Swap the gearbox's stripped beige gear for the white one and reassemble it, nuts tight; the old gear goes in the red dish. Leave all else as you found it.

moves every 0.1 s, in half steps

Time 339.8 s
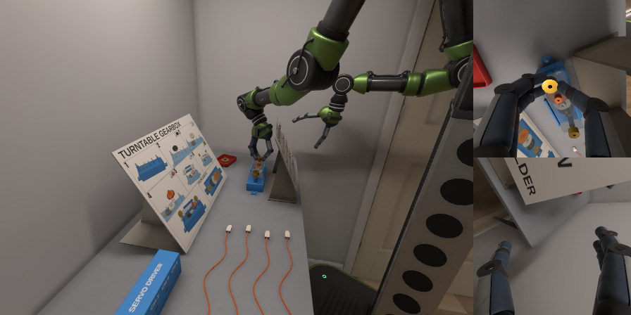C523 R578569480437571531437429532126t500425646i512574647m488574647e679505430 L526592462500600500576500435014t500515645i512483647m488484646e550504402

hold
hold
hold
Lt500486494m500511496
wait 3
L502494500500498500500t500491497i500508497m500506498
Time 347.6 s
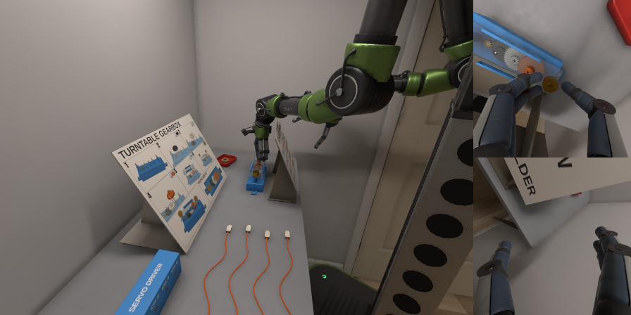C523 R578569480437571531437429532126t500425646i512574647m488574647e678505430 L526591463500600500478500598029t500523645i512477647m488477646e566514371

hold
L503500496
hold
hold
L500500498
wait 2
Lt500498500i500505499m500503500
Lt500491500i500506499m500510500
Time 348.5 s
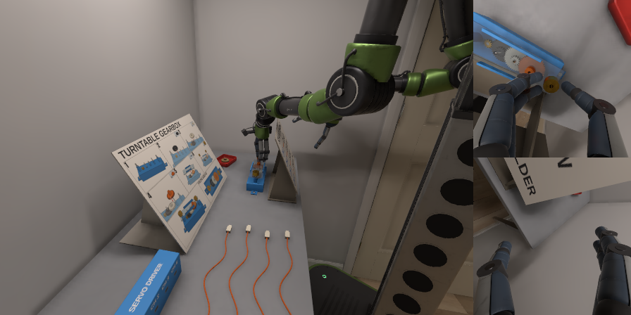C523 R578569480437571531437429532126t500425646i512574647m488574647e678505430 L526592463500600500478500598028t500523645i512478647m488478646e566514371

Lt500491501m500504501
Lt500496500i500505500m500505500
Lt500502500i500504500m500501500
Lt500495498i500503499m500505498
Lt500488496i500507497m500509497
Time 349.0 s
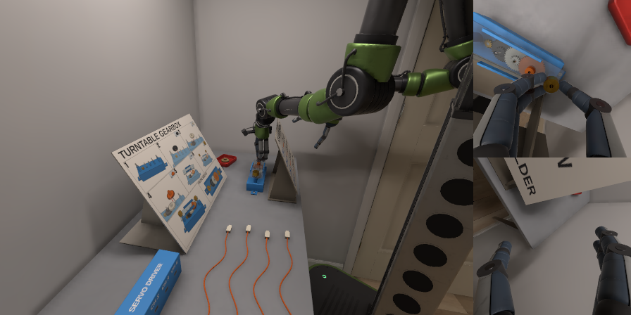C523 R578569480437571531437429532126t500425646i512574647m488574647e678505430 L526592463500600500478500598018t500519646i512483647m488484647e566514371

Lt500487495
L500500498500504500500
L500500498500532500500t500489496i500507498
L502498498498566500500m500508497
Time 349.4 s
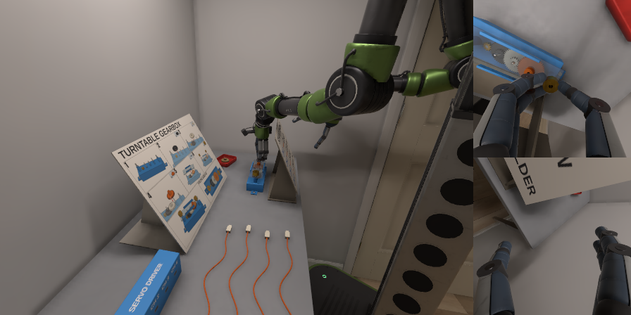C523 R578569480437571531437429532126t500425646i512574647m488574647e678505430 L526592463500600500482500598015t500516645i512483646m488485646e566514371

L503498496500596500500t500489496i500508497
L503498496500612500500t500487495i500509497m500509497
L502498498502618498500t500486494i500510496
L502498498500622498500t500485494i500510496m500510496
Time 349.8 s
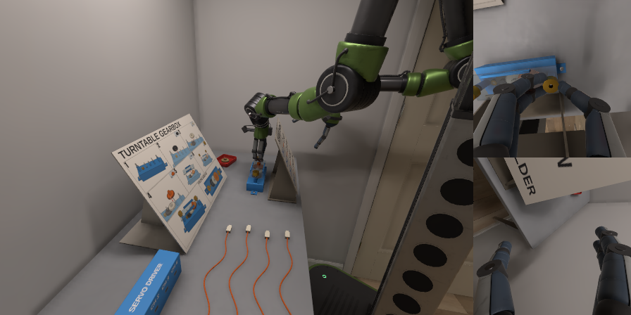C523 R578569480437571531437429532126t500425646i512574647m488574647e678505430 L526592463499600500549501587015t500516645i512483646m488485646e563513376

L502498498500622498500
L503498496500624498500i500511496
L503498496500622498500
L501498496500622500500
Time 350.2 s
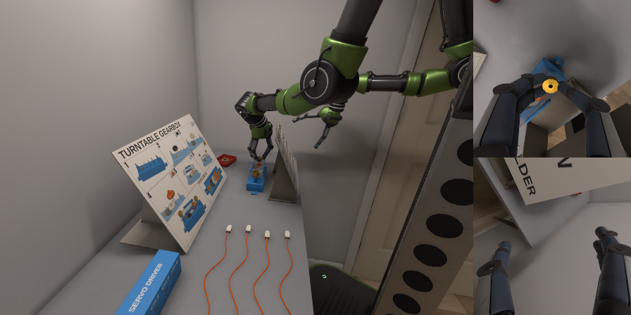C523 R578569480437571531437429532126t500425646i512574647m488574647e678505430 L526592463500600501594500533014t500516645i512483646m488485646e556511386

L501498496500622500500
L501498496498622500500
L501498496498622500500
L501498496498622500500
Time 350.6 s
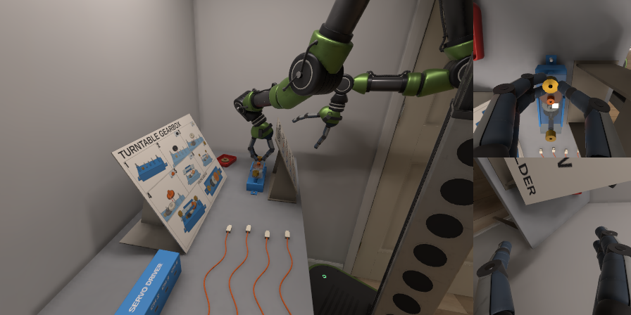C523 R578569480437571531437429532126t500425646i512574647m488574647e678505430 L526592462500600501596501472014t500516645i512483646m488485646e551507397

L501498496498598500500
L502498498498558500500
L502498498498524500500
hold
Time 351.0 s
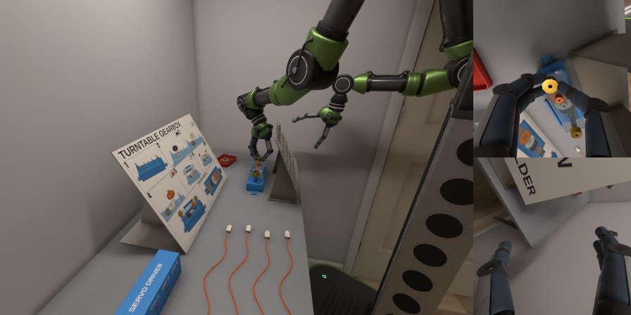C523 R578569480437571531436429532126t500425646i512574647m488574647e679505430 L526592462501600500575500434014t500515645i512483646m488485646e550504402

hold
Lt500488495
L502498498500496502500t500494498i500505498m500505498
L502498498500486502500t500501500i500500501m500500501
L502498500500448502500t500502500i500499500m500499500
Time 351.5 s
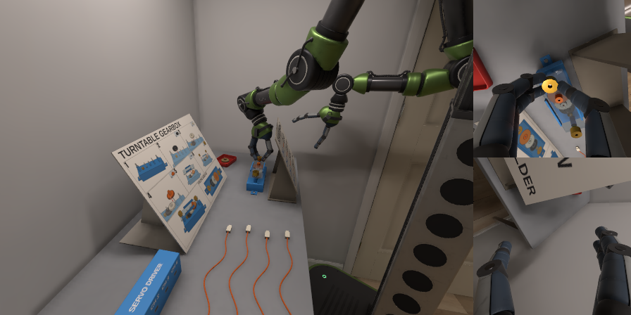C523 R578569480437571531436429532126t500425646i512574647m488574647e679505430 L526592462500600500576500435016t500516645i512482646m488484646e550504402

L502498500500406500500t500503500i500498500m500498500
L502500500500374500500t500503499i500496499m500497499
L500500500500362500500t500503500m500497500
L500500500502358500500i500499500m500498499
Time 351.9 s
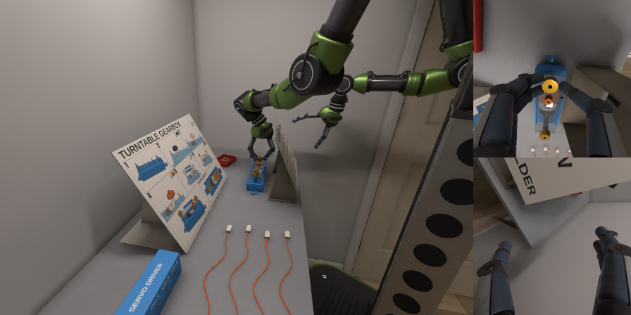C523 R578569480437571531437429532126t500425646i512574647m488574647e679505430 L527592463500600499600500491023t500520644i512479646m488480646e551508395

L500498500502358500500t500502501i500500501m500498500
L500498500502358500500t500502501i500500501
L500498500502358500500t500502500
L500498500502358500500t500502500i500499500m500499500
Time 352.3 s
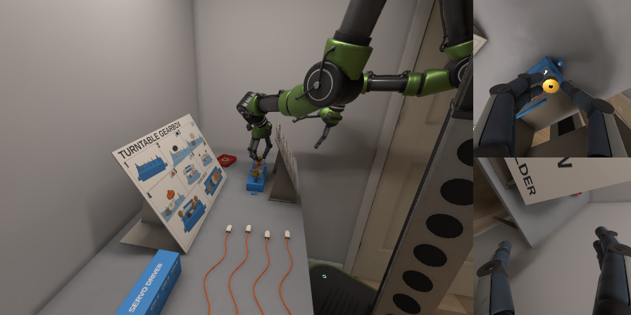C523 R578569480437571531437429532126t500425646i512574647m488574647e679505430 L526592463500600499580501560026t500522645i512478647m488479646e558512382

L500498500502360500500
L498498500504370503500
L498498500504380503500
L498498500504404503500
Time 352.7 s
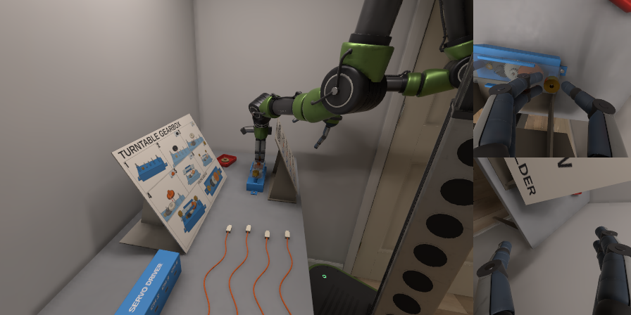C523 R578569480437571531437429532126t500425646i512574647m488574647e678505430 L526592463501600499505501600028t500523645i512478647m488478646e565514373

L500498502504440503500
hold
hold
hold
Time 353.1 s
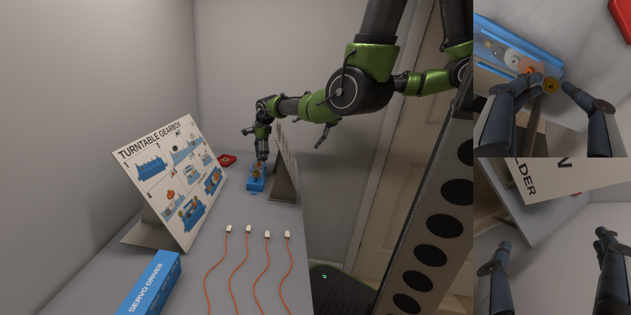C523 R578569480437571531437429532126t500425646i512574647m488574647e678505430 L526592463500600500479500598028t500523645i512477647m488478646e566514371

L502500498500500500500
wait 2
L500498498t500496500i500505500m500507500
Lm500509500
Lt500496500i500505500m500504500
